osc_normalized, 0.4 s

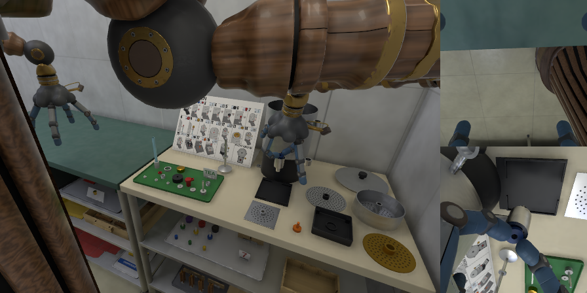R 557 -345 164, 23 8 -97, -70 71 -10, 14, tips 0 -16 163, 127 0 172, 0 17 163, -121 0 174. L 355 474 189, 1 0 -100, 68 -74 0, 195, tips 0 110 179, 110 0 179, 0 -110 179, -110 0 179. Base. Camera -147 -403 548, 82 34 -46, 39 -92 2

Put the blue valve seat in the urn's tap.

[-0.001, 0.004, -0.021, 0.000, 0.000, 0.000, 1.00, 0.000, 0.000, 0.000, 0.000, 0.000, 0.000, 0.000, 0.000, 0.000, 0.000, 0.000, 0.000, 0.000, 0.000, 0.000, 0.000, 0.000, 0.000, -1.00, 0.000, 0.000, 0.000, 0.000, 0.000, 0.000, 0.000, 0.000, 0.000, 0.000, 0.000, 0.000, 0.000, 0.000, 0.000]
